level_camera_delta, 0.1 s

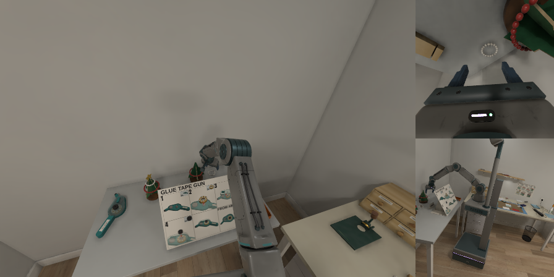R 32 716 754, 18 90 39, -91 0 42, 78. Base. Camera 823, 0 53 85, 100 0 0

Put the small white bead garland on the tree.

R504542526501507500500 B500500500
